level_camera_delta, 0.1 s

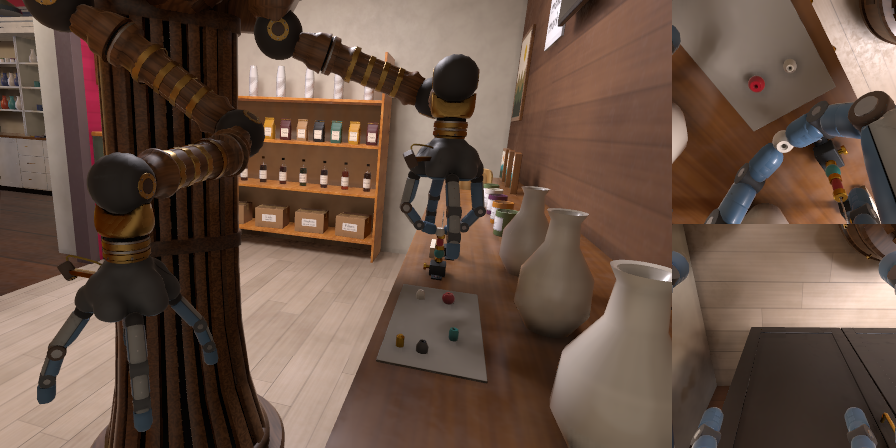R -281 372 550, 0 100 0, 87 0 49, 195, tips 0 -110 179, 109 0 179, 0 109 179, -109 0 179. L 208 193 767, 1 100 -1, -100 1 6, 12, tips 0 16 162, 116 0 177, -1 -16 163, -115 0 177. Base. Camera 1273, 1 23 97, 100 -5 0

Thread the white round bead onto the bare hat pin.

R500500500i500500500 L514481547501485501488t500497498i500500500m501506497r500500500 B500500500
